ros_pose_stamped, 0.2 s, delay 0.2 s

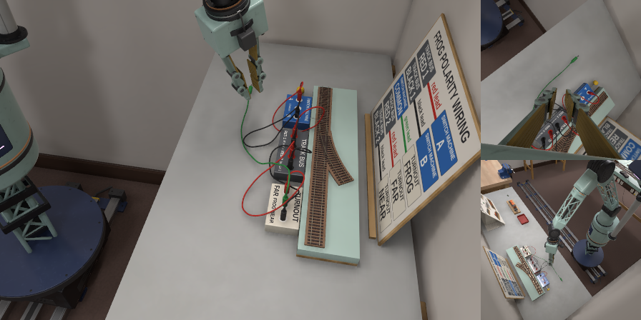R 585 536 990, -1 30 -95, 22 93 29, 24. Base. Camera 1155 -53 1595, -49 48 -73, 70 72 0
pose: {position: {x: 0.5852, y: 0.5364, z: 0.9901}, orientation: {x: -0.110, y: -0.983, z: -0.149, w: 0.021}}
gripper: {position: 0.0244}
base: {forward: 0.0000, left: 0.0000, turn_left: 0.000}

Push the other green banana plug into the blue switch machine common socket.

pose: {position: {x: 0.5478, y: 0.5747, z: 0.9759}, orientation: {x: -0.218, y: -0.949, z: -0.177, w: 0.142}}
